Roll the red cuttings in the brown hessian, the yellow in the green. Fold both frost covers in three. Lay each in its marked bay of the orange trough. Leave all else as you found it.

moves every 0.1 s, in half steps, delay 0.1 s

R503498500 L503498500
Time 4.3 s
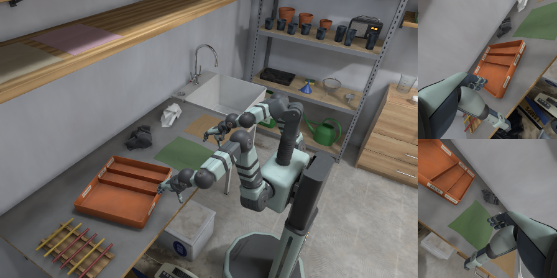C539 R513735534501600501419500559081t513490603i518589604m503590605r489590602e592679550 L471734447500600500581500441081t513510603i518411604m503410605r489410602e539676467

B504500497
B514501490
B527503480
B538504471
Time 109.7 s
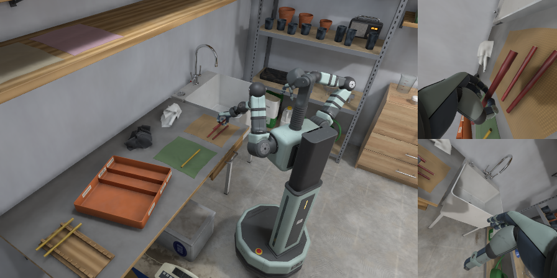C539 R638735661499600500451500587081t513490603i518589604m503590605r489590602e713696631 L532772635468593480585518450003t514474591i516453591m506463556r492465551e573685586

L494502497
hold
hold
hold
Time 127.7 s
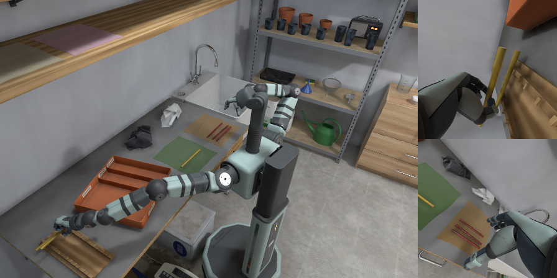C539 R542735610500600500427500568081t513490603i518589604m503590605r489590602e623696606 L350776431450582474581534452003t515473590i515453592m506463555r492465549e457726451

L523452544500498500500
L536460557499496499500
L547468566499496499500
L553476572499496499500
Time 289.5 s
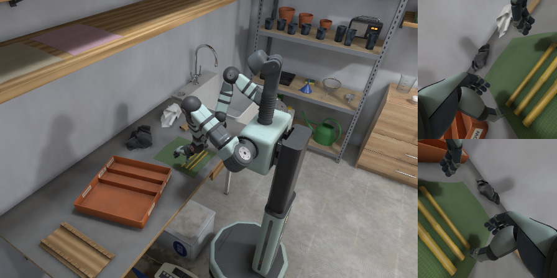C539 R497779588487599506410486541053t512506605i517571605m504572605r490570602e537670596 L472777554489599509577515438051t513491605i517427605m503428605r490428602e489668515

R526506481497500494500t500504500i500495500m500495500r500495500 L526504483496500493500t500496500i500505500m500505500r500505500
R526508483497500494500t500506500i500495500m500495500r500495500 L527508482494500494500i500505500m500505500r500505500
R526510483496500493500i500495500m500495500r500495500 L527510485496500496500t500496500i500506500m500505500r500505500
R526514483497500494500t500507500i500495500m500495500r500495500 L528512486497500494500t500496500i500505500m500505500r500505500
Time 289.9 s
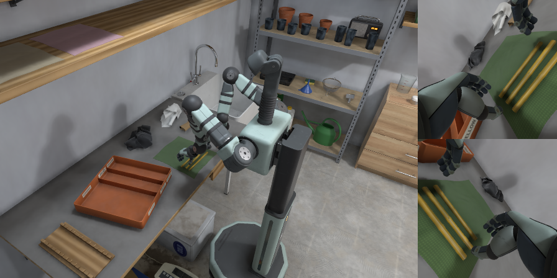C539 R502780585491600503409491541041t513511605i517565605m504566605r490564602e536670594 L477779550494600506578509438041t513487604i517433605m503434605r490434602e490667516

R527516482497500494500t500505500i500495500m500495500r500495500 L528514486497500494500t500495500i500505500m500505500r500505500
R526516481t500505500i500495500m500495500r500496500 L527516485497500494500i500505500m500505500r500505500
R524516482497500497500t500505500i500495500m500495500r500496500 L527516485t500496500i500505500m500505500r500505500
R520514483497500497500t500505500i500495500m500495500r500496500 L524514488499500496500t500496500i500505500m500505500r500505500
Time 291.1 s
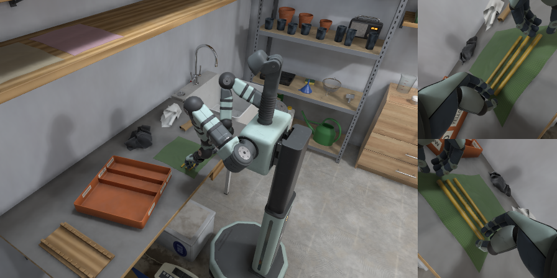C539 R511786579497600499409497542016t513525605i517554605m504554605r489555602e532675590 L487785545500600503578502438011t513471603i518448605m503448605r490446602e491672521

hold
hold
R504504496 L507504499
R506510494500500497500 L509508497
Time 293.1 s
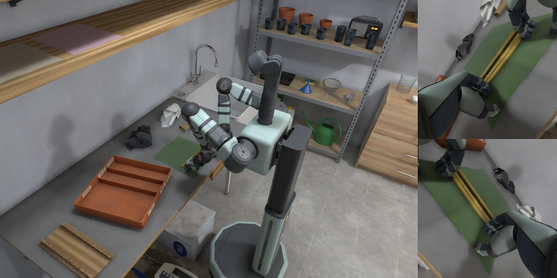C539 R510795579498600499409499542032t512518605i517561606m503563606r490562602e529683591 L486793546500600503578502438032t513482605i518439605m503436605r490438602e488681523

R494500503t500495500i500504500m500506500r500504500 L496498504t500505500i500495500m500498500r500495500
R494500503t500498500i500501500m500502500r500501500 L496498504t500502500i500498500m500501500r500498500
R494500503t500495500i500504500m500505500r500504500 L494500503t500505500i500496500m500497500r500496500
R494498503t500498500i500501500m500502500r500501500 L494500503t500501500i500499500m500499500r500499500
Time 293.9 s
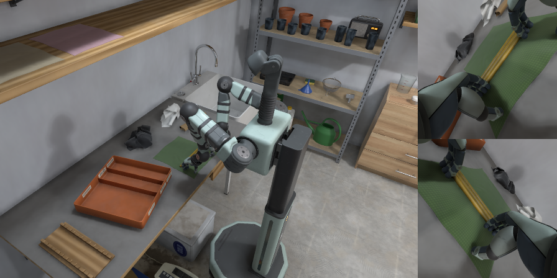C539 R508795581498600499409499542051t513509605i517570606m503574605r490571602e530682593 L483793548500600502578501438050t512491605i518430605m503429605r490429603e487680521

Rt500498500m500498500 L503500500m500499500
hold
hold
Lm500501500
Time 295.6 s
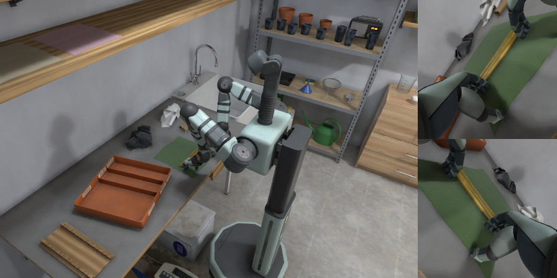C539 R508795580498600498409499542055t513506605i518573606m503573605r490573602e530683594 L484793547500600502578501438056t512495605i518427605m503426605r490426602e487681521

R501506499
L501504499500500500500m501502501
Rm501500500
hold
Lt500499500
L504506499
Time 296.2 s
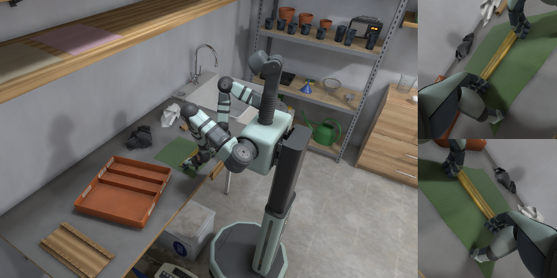C539 R508795580499600498409499542055t513505604i518573606m503573605r490573602e530683594 L484793547499600503578502438056t513495604i518427605m504427605r490426602e487681522

R501504499 Lt500498500
L504504499
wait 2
Ri500501500r500498500 Lt500498500i500501500m500501500r500503500
Rt500510500i500496500m500497500r500495500 L503504500t500490500i500506500m500503500r500506500
Rt501520498i500490499m500494499 Lt501481499i500511500m500506500
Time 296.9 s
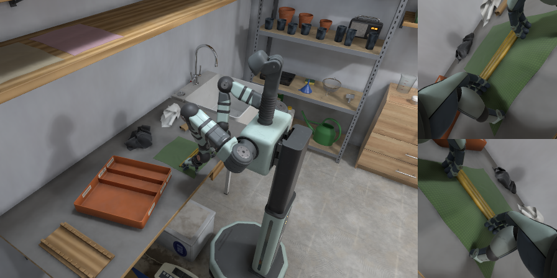C539 R508795580499600498409500542055t513505604i518573606m503573605r490572602e530683594 L484793547499600503578502438056t513495604i518428605m504426605r490428602e487681522

Rt502529495i500485498m500492499 Lt501476497i500513499m500508499r500504500
Rt503535491i500483497m500489498r500496500 L500506500t502471494i500514498m500512499r500504500
Rt502525494i500488498m500490499r500494500 L499506501t501481495i500510498m500512498r500506500
R500502500t500509497i500494499m500493500 Lt501493498i500505499m500509500
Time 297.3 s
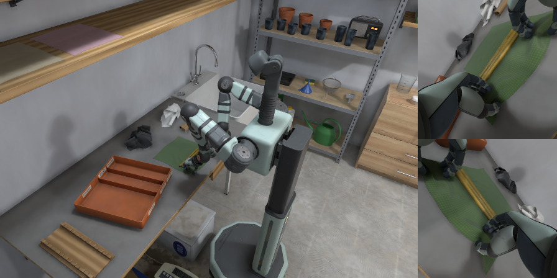C539 R508796580499600498409500542021t514529601i518559604m503566604r490568602e530683594 L484794547499600503578502438026t513474602i518441604m503431604r490433602e487681521

R504502499t499491504i500504501m500499501r500499500 Lt499508503i500497501m500503501r500501500
Rt498477506i500512502m500504502r500503500 Lt499519504i500490501m500499501r500496500
Rt498475505i500513502m500506501r500504500 Lt499521504i500488502m500498501r500495500
Rt499482503i500511502m500505502 Lt499515502
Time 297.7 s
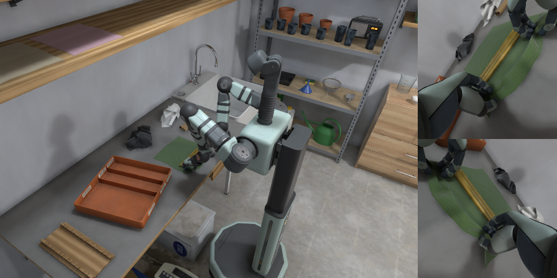C539 R508796580498600498409499542018t514530602i518558604m504563604r490565602e530683594 L484794548499600503578502438024t513474603i518441604m504433605r490436602e487681522

Rt499488501i500508501m500505501 L501504499
Rt499489501i500507500 Lt500504500i500496500
Rt499490500m499504501 Lt500503500i500496500m500502501
Rt500490500m499504501 Li500495500m500502501
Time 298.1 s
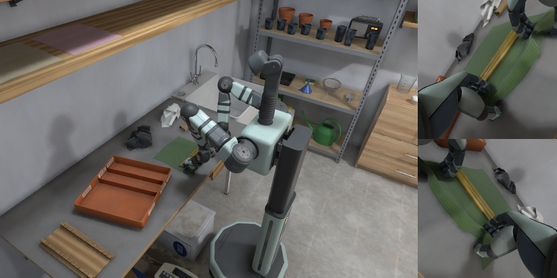C539 R508795580498600498409499542038t513516604i517567605m504566605r490567602e530683594 L484793548499600503578502438042t513488605i518436605m503431605r490432602e487681521

Rt500490500i500499500 Lm500502501
Rt500499501i500496500m500500501r500498500 Lt500498500i500501500m500503500r500502500
R503504500t500506500i500498500r500496500 Lt500493500i500504500m500501500r500505500
Rt501516499i500493500m500497500 Lt501484498i500510499m500504500r500505500
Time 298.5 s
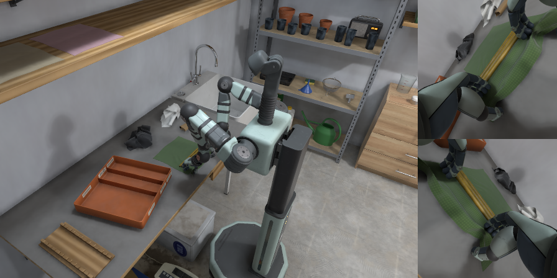C539 R508796580498600498409499542046t513509604i517569605m503567605r490567602e530683594 L484793548499600503578502438045t513489605i518432605m504432605r490433602e487681521

R503506500t502527495i500488499m500494499 Lt502475495i500514498m500507499r500504500
Rt502529492i500486498m500491498r500498500 Lt502477494i500514497m500509498r500504500
Rt499493500i500502500m500499500r500502500 L503506497t499510501i500494500m500502500r500497500
Rt498482503i500506500m500502501 Li500490502m500501501
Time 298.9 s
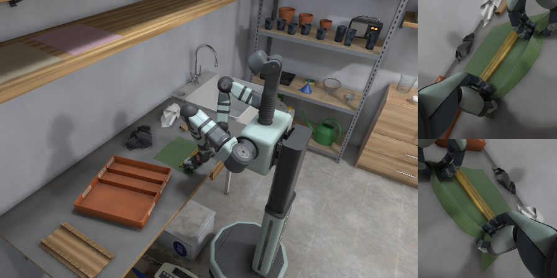C539 R507796580498600498409498542018t514532601i518561605m503563604r490563602e530683594 L483794548499600503578502438016t514468601i518445604m504434604r490438602e487681521

Ri500507501m500505502
Ri500506501m500504502 Lt500510501i500493501
Rt500493501 Li500495500
Rt500496501i500500501m500501501r500498500 Lt500500501i500497500m499504501r500502500
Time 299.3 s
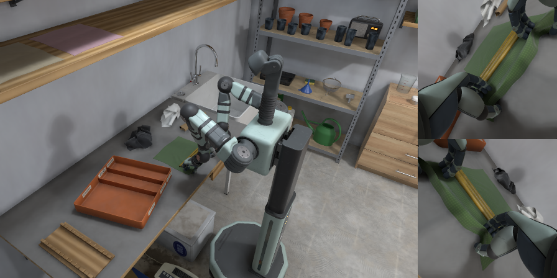C539 R508796580498600498409498542035t512518604i518566605m503564605r490565602e530683594 L484794548499600503578503438038t512485604i518437605m504433605r490435602e487681521

Rt500496501i500499500 Lt500498500m499505501
R501506499t500500501i500497500m500498501r500497500 Lt500496500i500503500m500503500r500503500
Rt500502500m500499500r500496500 L503506497t500495499i500502500m500501500r500504500
R503506500t501511498i500493499m500498499r500495500 Lt501484497i500509499m500505499
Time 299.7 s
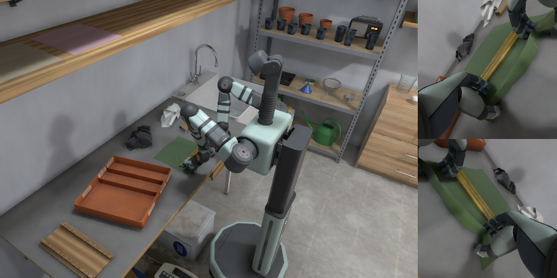C539 R508795580498600498409499542036t512516604i518566606m504563605r490564602e530683594 L483793548499600503578503438038t513485605i518435605m503435605r490436603e487681521

R503504500t502521495i500488498m500495499 Lt502473492i500515497m500509498r500503500
Rt502524494i500487497m500493499r500497500 Lt503470489i499518496m500511498r500503500
R504504499t499493501i500499500m500500501r500503500 Lt499511503i500497501m500503501r500499500
R507504496t499489504m500502501r500501500 L506504494t499514505i500494502m500499501r500502500
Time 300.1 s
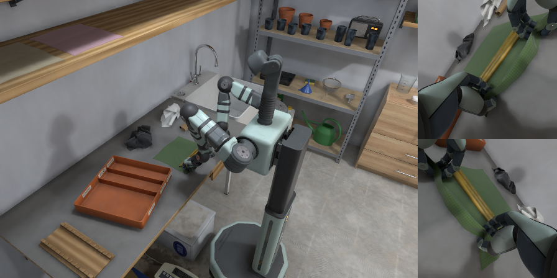C539 R507796581498600498409499542014t514532601i518559605m504559604r490559602e530683594 L483794548499600503578502438006t514462599i517449603m503438604r490440602e487681521

R507504496t499493503i500503501m500500501r500497500 L506504494t499509504i500498501m500500501r500505500
Rt500505499i500498500m500498500r500494500 Lt500498500i500503500
Rt500503499i500498500m500498500 Lt500497500i500502500
Rt501506499i500496500m500497500 Lt500495499i500503499m500503500
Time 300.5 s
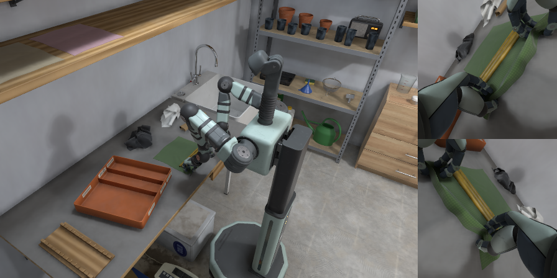C539 R507796580498600498409499542021t513526604i518558605m503561605r490557602e530683594 L483794548499600503578503438019t513472603i517445605m503437605r490444603e487681521

R504506499 L503506497t500497499
Rt501510497i500494498m500496499 Lt501492498i500505499m500504500
Rt502516494i499490497m500493499r500498500 Lt501487495i500508498m500506499
R506506497t501511496i499491498m500494499 L503506497t501488495i500508498
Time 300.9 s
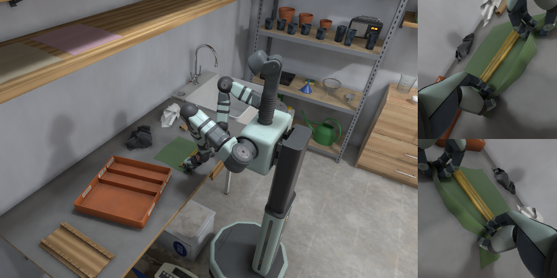C539 R507796581497600498409498542012t514532602i518556605m503558604r490555602e530683594 L483794548499600503578503438012t513468602i517448604m503438604r490446602e487681521

Rt500503499i500497500m500495500 Lt501493497r500501500
Rt499497501i500499500r500498500 Lt500498499i500503499m500504500
Rt499495502r500498500 Lt500500501i500502500m500503501r500502500
Rt499494502i500501500m500497500 Lt500503502i500500501
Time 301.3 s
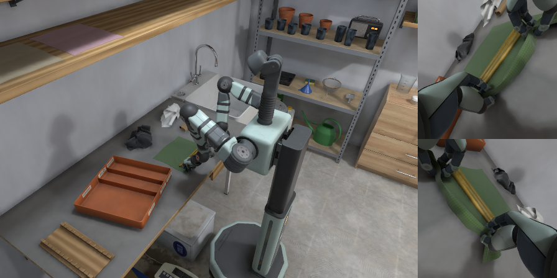C539 R507796581497600498409498542003t514539600i517551604m503557604r490553602e530683594 L483794549499600503578503438005t514462600i517450604m503440604r490446602e487681521

Rt499494503i500502501m500498501 Lt500505502i500499501m500502501
Rt500495502i500503501 Lt500505502r500501500
Rt500496502 Lt500504501r500501500
Rt500497501r500499500 Lt500504501i500498500
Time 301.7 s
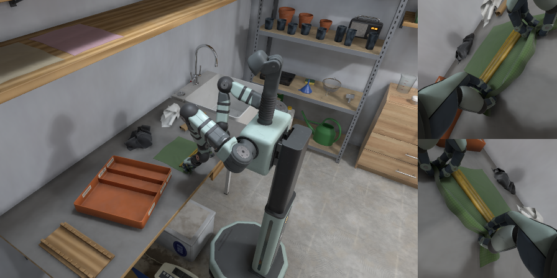C539 R507796581497600499409498542011t513532603i517553605m503557605r490551602e530683594 L483794548499600503578503438009t513466603i517450604m503439604r490448602e487681521

Li500498501
Lt500503501
Li500498501
Rt501505498i500496499m500496499 Lt500494498i500502499m500504500
Rt502517493i500490497m500492498 Lt502482493i500509497m500508499
Rt504528484i500483493m500488496 Lt504471484i499516493m501512497
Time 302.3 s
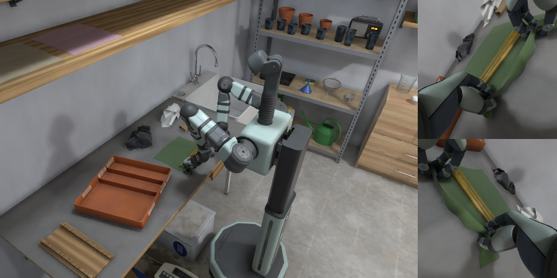C539 R507796581497600499409498542010t513532603i517552604m503557605r490550602e530683594 L483794548499600503578503438010t513468603i517451604m503440605r490449602e487681521

Rt504526484i499485493m501488496 L506506494t504474485i499515493
Rt503521487i499485494r500499500 Lm500511497r500501500
Lt505476486i501518492r500502500
Ri500484494m500492498 Li502519492m500505499
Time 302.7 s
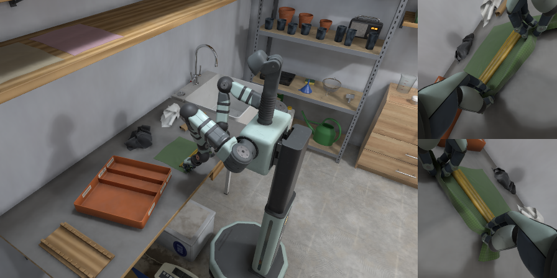C539 R507796581497600498409498542000t512542599i517550604m504552603r490550602e530683594 L483794549499600503578502438000t511461601i515450604m504448603r490449602e487681521

Rt504519488i499483493m500491497r500499500 Li502520492r500502500
Rt504520488 Lt505476485m501506498r500502500
Ri500482493m500491497r500498500 Lt505477485i499521491r500502500
hold
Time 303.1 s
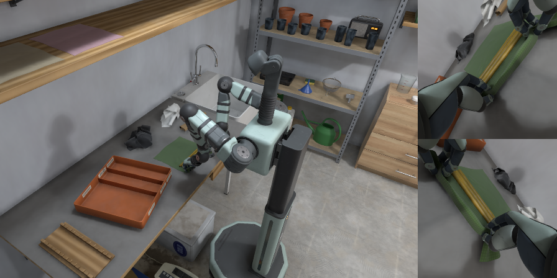C539 R507796580497600498409498542000t512542599i516551604m503551604r490549602e530683594 L483794548499600503578502438000t512459600i517449605m504450603r490451603e487681521

Rm500491496 Li499522490
Rt503519488m501491497r500498500 Lt505477485m500505498
Rt503519488 Lr500501500
Ri492488495
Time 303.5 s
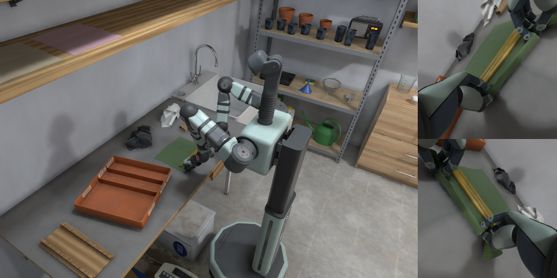C539 R507796581498600498409498542000t514544599i525546603m503549604r490547602e530683594 L483794548499600503578502438000t512458600i519450605m504450603r490452602e487681521

Rt503520487i492487494 Li497521491
Rr500499500 Lt505478486
Ri495483492m500490496
R504502501 L504504499i498521490m500506498r500501500
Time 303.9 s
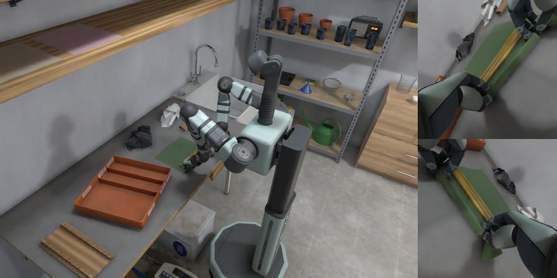C539 R507796580498600498409499542000t513545599i522548604m504550604r490546602e530683594 L483794548499600503578503438000t512458600i519450605m503450603r490453603e487681521

R503498503 L503500500t506477486i498522490
R501496504i500480491 L500496500
R501490504t507520487 L500492500r500501499
R500486503 L499488501t506477485i499523489m501507497r500502499
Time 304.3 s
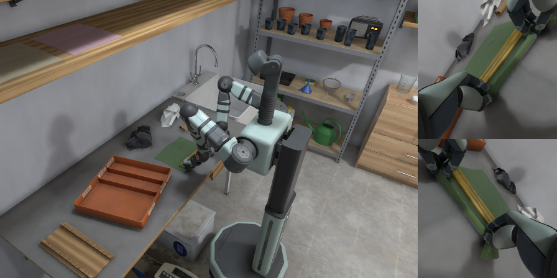C539 R507795581498600498409499542000t510545599i515551605m502550605r490545602e531683594 L483793548500600503578502438000t511458600i518450606m503450603r490453603e487680521

R499486501i500478490r500499500 L497486500t506476485
R499486501 L497486500
R499486501m501489495 L497488500
R499490499 L499490501
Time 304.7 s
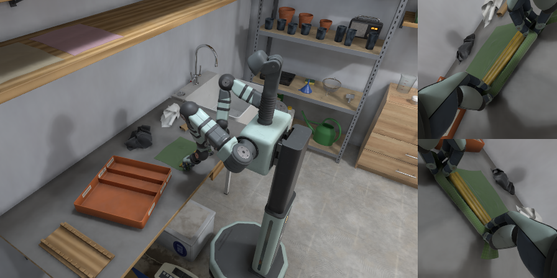C539 R506792581498600498409499542000t511545599i519550605m503549605r490545602e532680595 L482791549500600502578501438000t511457601i517450606m503450604r490455602e487678520

R499492499 L500492500i499524489m501508497
Rt506521486m502490495
L501498499t506476484
R503500500
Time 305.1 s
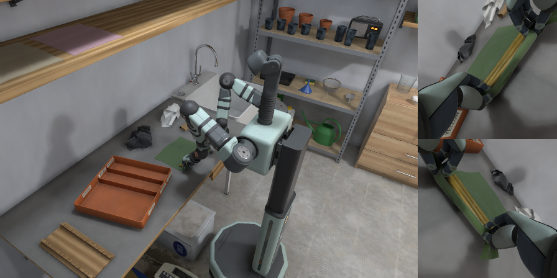C539 R505791581498600498409499542000t512545599i519550605m503549605r490544602e533678595 L482789549500600502578501438000t511457601i518450606m504450604r490455602e487676519

Lt506476484
hold
hold
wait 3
R499496501500500497500 L499496501499500499500
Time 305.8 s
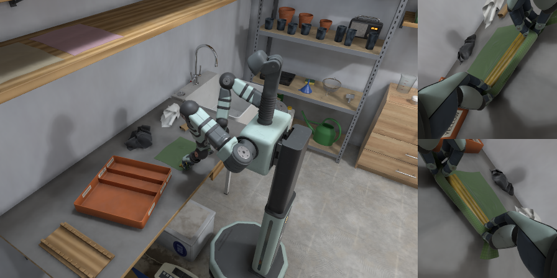C539 R506791582498600498409499542000t512545599i519550605m503549605r490544602e533678595 L481789549500600502578501438000t511457601i518450606m504450604r490455602e487676519

R496492504497500494500 L494492503496500496500
R493488507494500491500 L490490504493498490500
R490486510493500487500 L486488505490498487500
R489486511490500484500 L483488508490500484500
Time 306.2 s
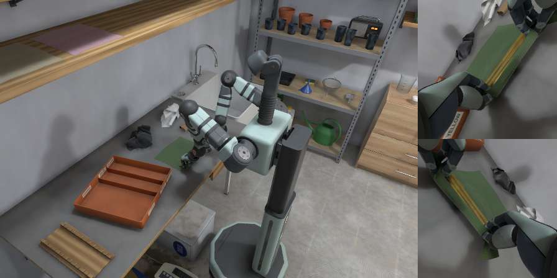C539 R504789583505600495409507542000t512545599i519550605m503549605r490544602e536675598 L479787550507600498579493438000t511457601i518450606m504450604r490455602e486673515

R486488511489500483500 L481490510489500483500
R483492514489500480500 L480494508486500480500
R483496514486500477500 L481496510486500477500
R484498512486500477500 L481498510486500477500
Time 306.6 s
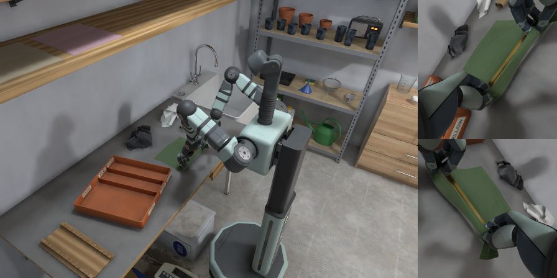C539 R501788585518598487411521541000t512545599i519550605m503549605r490544602e539672602 L476786552519598490577478439000t511457601i518450606m504450604r490455602e485671511

R484498512486500477500 L481500510486500477500
R486498511486500477500 L483502508485500479500
R486500511486500477500 L483502508485500479500
R486502511486500477500 L483504508486500477500
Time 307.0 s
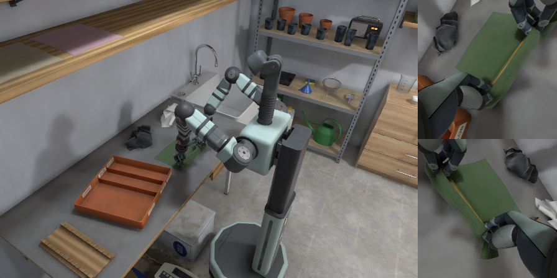C539 R497787587534591477416540537000t512545599i519550605m503549605r490544602e540674604 L473785554536591480571460443000t511457601i518450606m504450604r490455602e483673510

R484504512486500477500 L483506508486500477500
R484506512486500477500 L483508508485500479500
R486508511486500477500 L481510510485500479500
R487510510486500477500 L483510508485500479500
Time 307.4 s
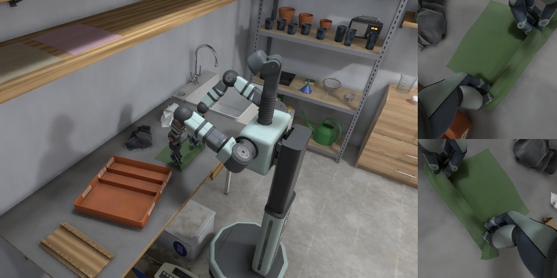C539 R494788589549581468425558532000t512545599i519550605m503549605r490544602e537679604 L469786556550581471563442447000t511457601i518450606m504450604r490455602e481679513

R487510510486500477500 L487510507486500480500
R490510510486502477500 L489510505488500479500
R493512507488502479500 L490512504486500477500m500508496
R496512504488500479500 L493512504485500479500
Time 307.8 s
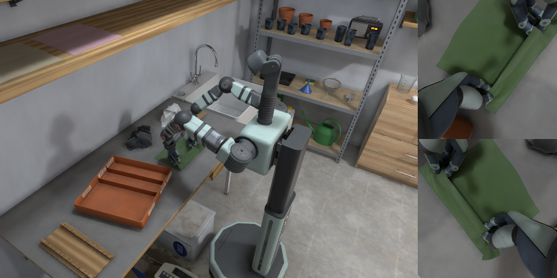C539 R491790591562567459437574524000t512545599i519550605m503549605r490544602e532690601 L466788558565566463550426455000t511457601i518450606m504450604r490455602e481692518

R497510506489500480500 L494512503488500481500i498524489
R499510504490500481500 L500512500490500484500r500501500
R499508501493500487500 L503510497492500489500
R501504499496500493500 L504508496494500494500t506475484
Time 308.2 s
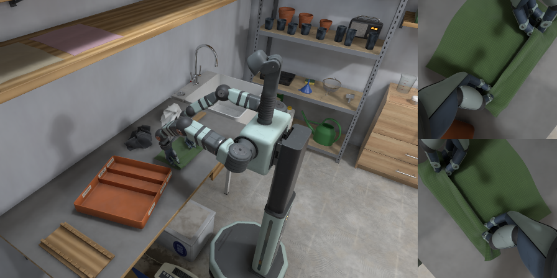C539 R490792592570555455447583518000t512545599i519550605m503549605r490544602e528699598 L465789559572555458541417461000t511457601i519451606m503451604r490456602e482702522

L506504494497500497500
L506504494m501507496
Lt506475483
Li497524488m501508496
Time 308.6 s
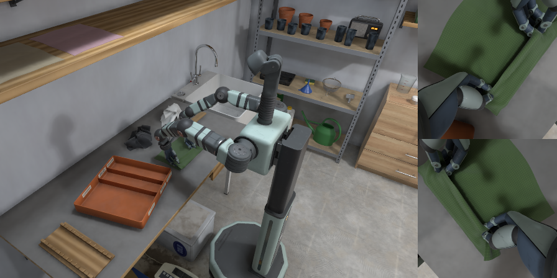C539 R490792592571554454448584518000t512545599i519550605m503549605r490544602e528700597 L465789559573554458540417462000t511457601i519451606m503451604r490456602e483703523

hold
hold
hold
hold
